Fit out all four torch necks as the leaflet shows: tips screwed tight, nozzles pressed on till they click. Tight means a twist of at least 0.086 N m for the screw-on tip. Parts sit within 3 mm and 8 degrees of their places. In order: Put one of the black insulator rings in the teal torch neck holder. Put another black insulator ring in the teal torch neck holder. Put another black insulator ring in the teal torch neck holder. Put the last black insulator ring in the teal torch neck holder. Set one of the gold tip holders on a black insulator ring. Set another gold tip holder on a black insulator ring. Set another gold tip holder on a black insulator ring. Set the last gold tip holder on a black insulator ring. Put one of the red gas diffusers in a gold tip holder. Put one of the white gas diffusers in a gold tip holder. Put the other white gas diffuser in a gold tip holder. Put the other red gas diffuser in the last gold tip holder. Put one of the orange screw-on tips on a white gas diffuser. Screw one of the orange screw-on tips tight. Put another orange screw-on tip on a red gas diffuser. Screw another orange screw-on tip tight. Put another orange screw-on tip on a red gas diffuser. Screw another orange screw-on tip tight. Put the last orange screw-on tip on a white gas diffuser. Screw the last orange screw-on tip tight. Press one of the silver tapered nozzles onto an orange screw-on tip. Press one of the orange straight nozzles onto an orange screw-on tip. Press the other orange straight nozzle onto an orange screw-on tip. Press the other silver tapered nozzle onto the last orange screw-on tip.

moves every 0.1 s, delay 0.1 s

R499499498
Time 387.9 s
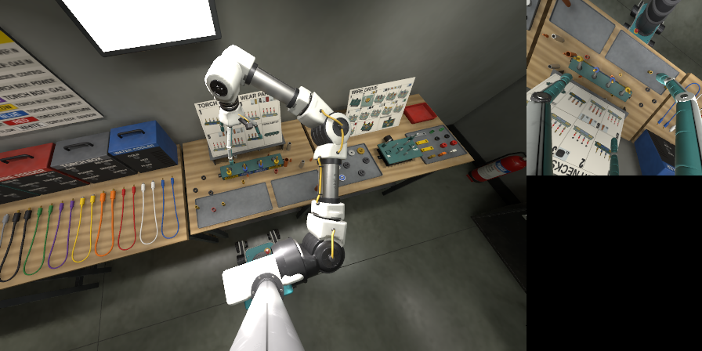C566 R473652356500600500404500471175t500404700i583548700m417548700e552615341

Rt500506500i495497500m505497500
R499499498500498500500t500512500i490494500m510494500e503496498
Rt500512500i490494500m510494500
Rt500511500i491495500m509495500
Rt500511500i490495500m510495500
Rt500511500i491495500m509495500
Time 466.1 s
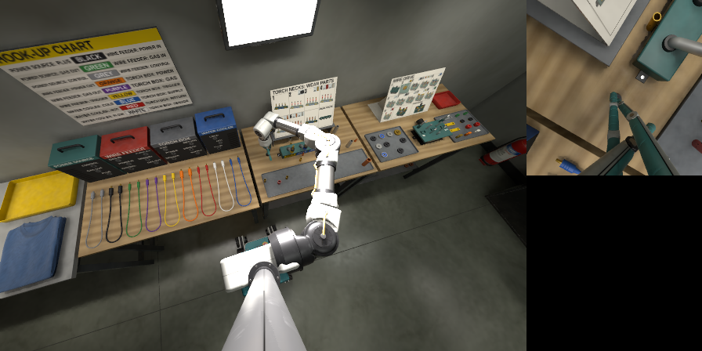C566 R506759411512599512531508405051t500579673i496505712m508494711e567660353

R500497499
hold
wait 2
R499492498
R498486497500499500500
R492485491498498502500
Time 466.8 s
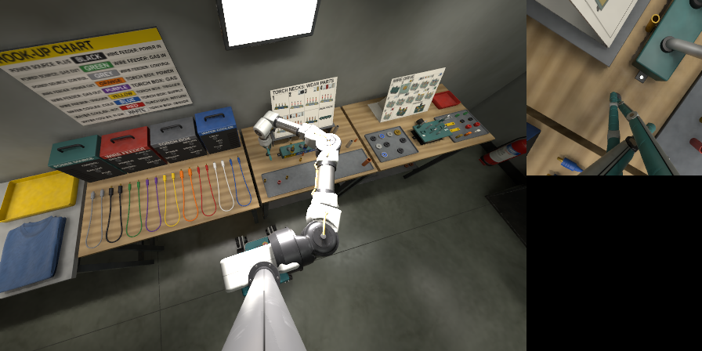C566 R506758411512599512530508405051t500579673i496505712m508494711e567659353

R486491485497497504500
R481503480495496506500e501503500
R480513479495495506500e499509500
R484516483496496505500
R489514488497497503500
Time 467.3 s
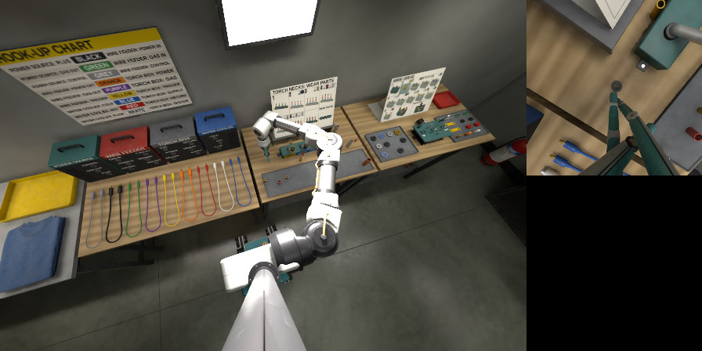C566 R500757405505600508535505406051t500579673i496505712m508494711e567660352

R494508494
R497504496
R499500498500500501500
hold
R500499499
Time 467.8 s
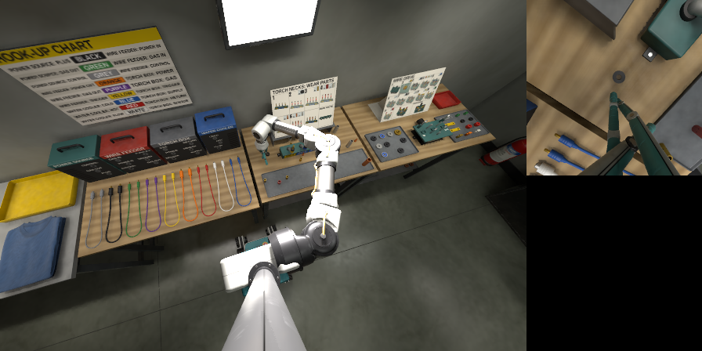C566 R498761403503600506536504407051t500579673i496505712m508494711e567662352

hold
R499499499
hold
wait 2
R501492496
R503484493
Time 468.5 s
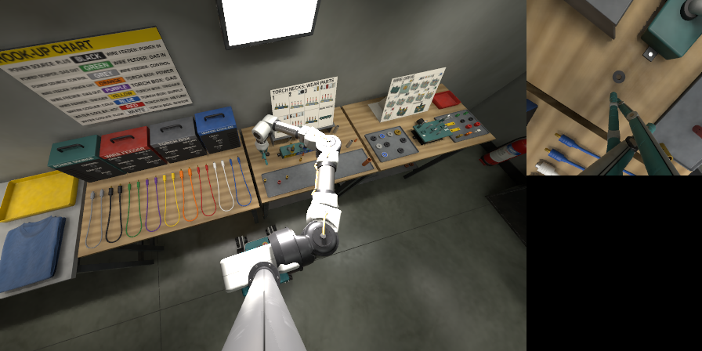C566 R498761402503600506536504407051t500579673i496505712m508494711e568662352

R508471490
R514460489
R521450492499501501500
R527444497
R534443504498501501500
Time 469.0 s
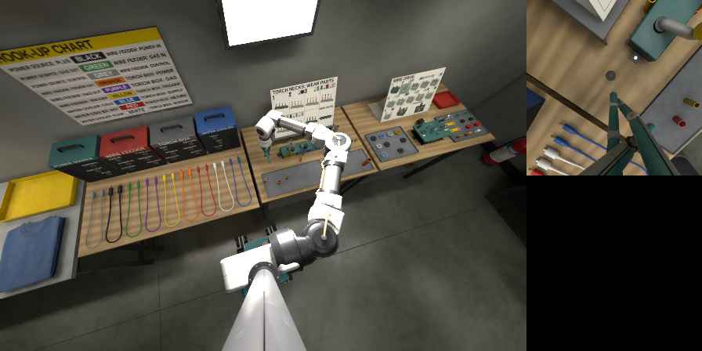C566 R505742400501600506536505407051t500579673i496505712m508494711e577654349

R538446509498501501500
R543451516498501501500
R547458520498501501500
R552468526498501501500
R554479529498501502500e517495491
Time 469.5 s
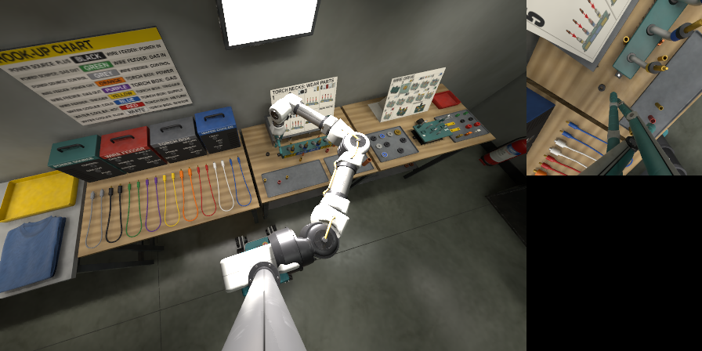C566 R524724408499600503534503406051t500579673i496505712m508494711e588648344

R555495533
R554509534498501501500
R549523533
R544533532499501501500
R537541528
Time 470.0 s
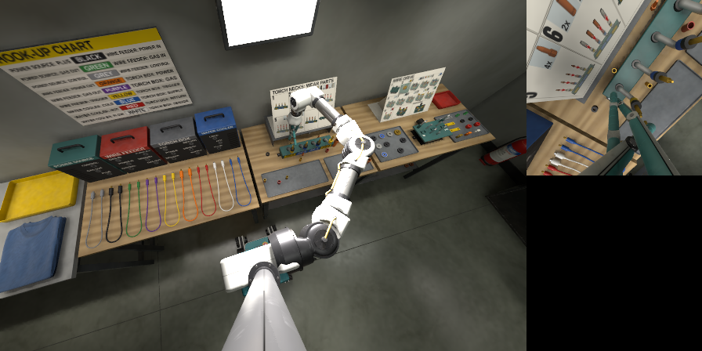C566 R544730420497600500533501406051t500579673i496505712m508494711e590651343

R530545525500500501500
R521543519
R513539514
R506529508
R502520503501501500500
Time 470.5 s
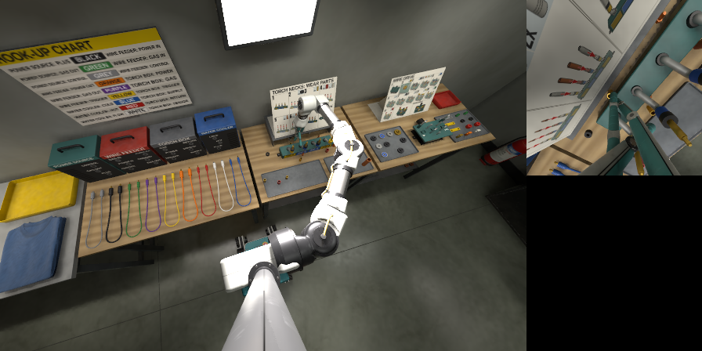C566 R553748428496600499533500406051t500579673i496505712m508494711e585659345

R499510501
hold
hold
hold
hold
hold
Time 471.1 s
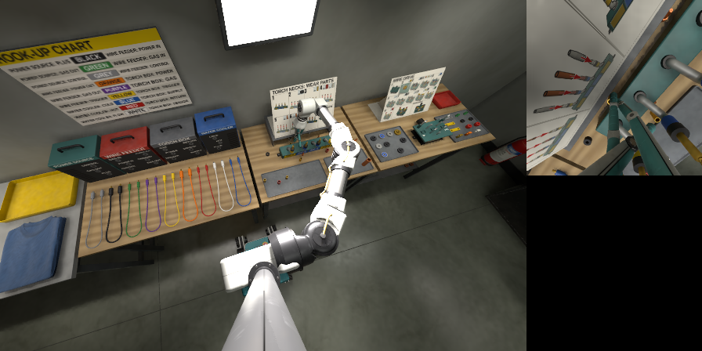C566 R553751429496600500533501405051t500579673i496505712m508494711e584661346

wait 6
R500498497
hold
hold
hold
hold
R498504499
R498509500
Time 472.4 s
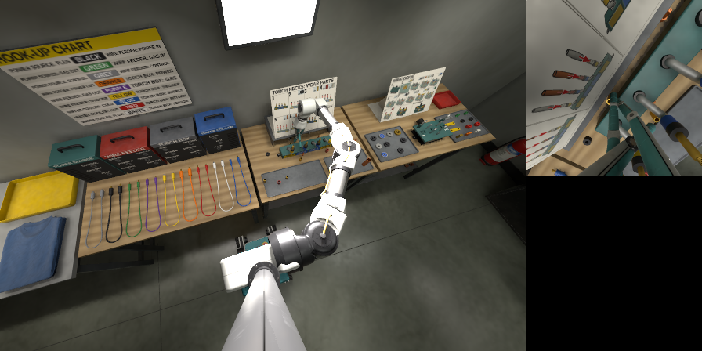C566 R553751429496600500532501405051t500579673i496505712m508494711e584661345

R497515501
R497517502
R497518502
R498518501
R498517501
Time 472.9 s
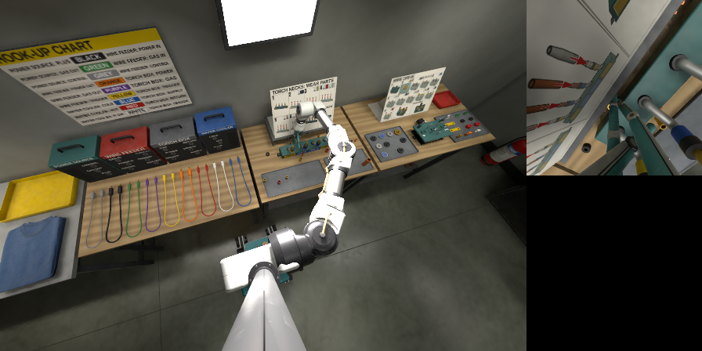C566 R552758430496600499532501405051t500579673i496505712m508494711e581665347

R498515501
R498512501
R498508500
hold
hold
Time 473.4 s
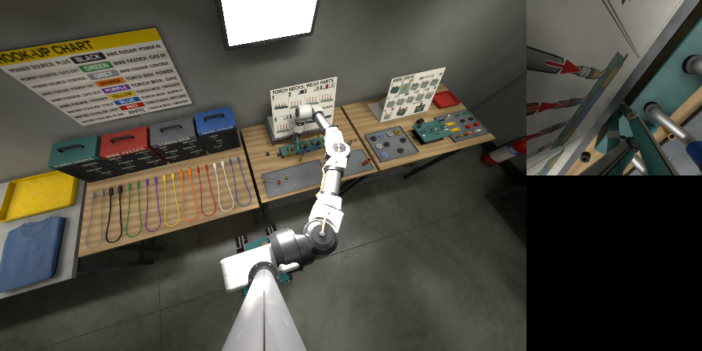C566 R552763432496600499532500405053t500581671i496505712m508494711e578668348

hold
R498501496t500497502
R495501494t500497503
R492501493t500496503
R489500492t500496504
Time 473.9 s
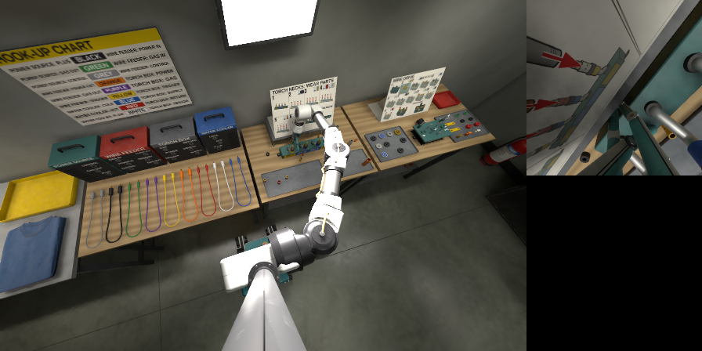C566 R550763431496600499533500405053t500582671i496505712m508494711e578668348

R488500493501500500500t500495504
R487500494t500496504
R486500495t500495504
R485500495t500495505
R485500495
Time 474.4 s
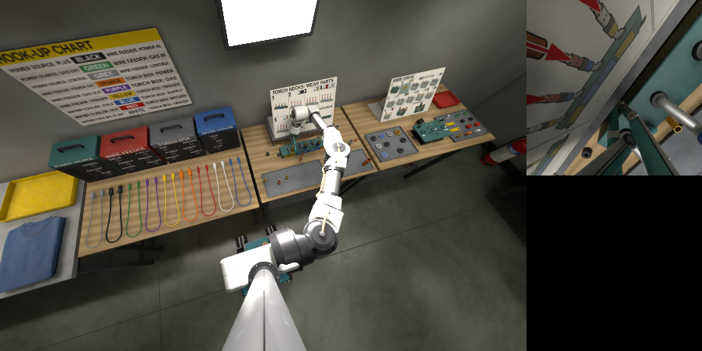C566 R545763429497600499533500406053t500581671i496505712m508493711e578668348

R486500495t500495506
R488500495t500496504
R490501496t500494505
R493501497t500494506
hold
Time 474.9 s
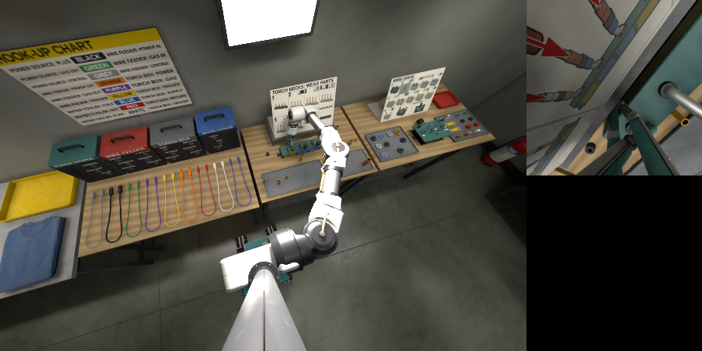C566 R541763428497600498533500406053t500581671i496505712m508493711e577667348

R497500498
Rt500493506
hold
Rt500493507
R500497499
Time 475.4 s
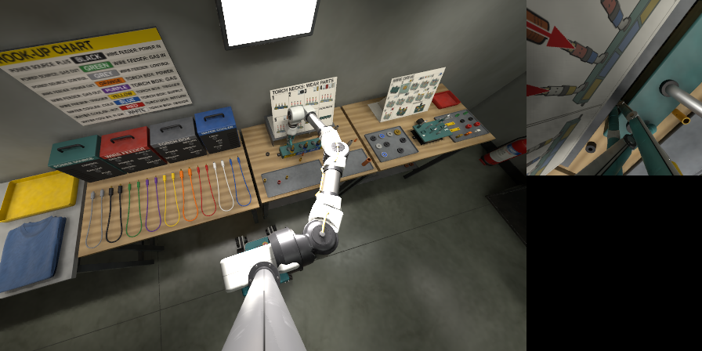C566 R541763428497600498533499406052t500580672i496505712m508493711e577667349

R502492499
R505484500t500493506
R509475501t500494505
R511467498501501500500t500501499
R513464493500503500500t500504497
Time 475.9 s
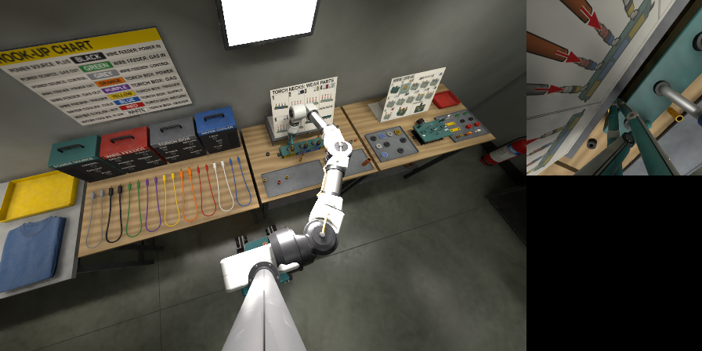C566 R544757428496600499533501405048t500574678i496505712m508493711e580664347

R514459488499507500500t500504496e520478493
R515453484498513499500t500504497
R512447485497518498500
R507444488496521498500
R500448494496520498500
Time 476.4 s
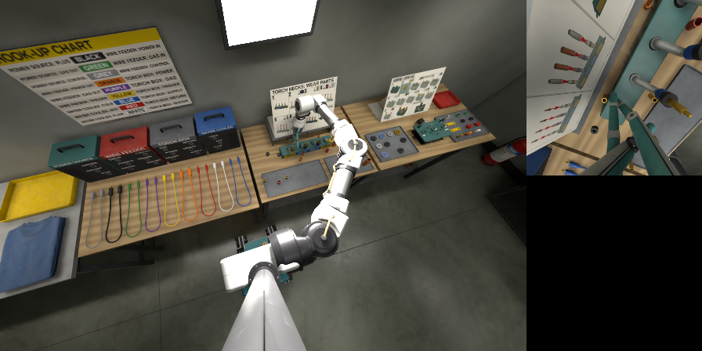C566 R549737423497600498515498401051t500579673i496505712m509494711e588653344

R493455502496519498500
R487472507497517498500
R482494511497515498500
R484520510498514498500
R488542506498513498500
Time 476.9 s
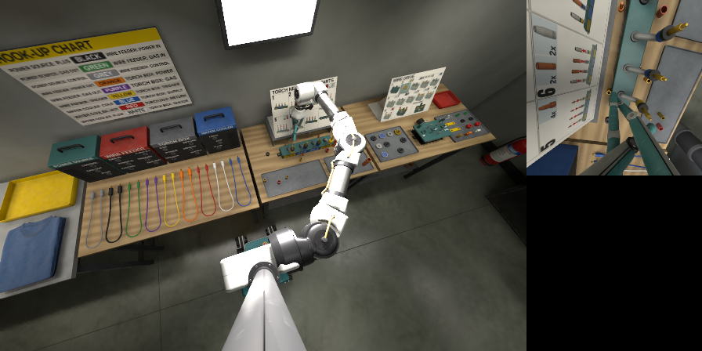C566 R544730426499600493488493401052t500579673i496505712m508494711e581650348

R493552502499510498500
R496550499500506499500
R498540497
R499529497
R499518497
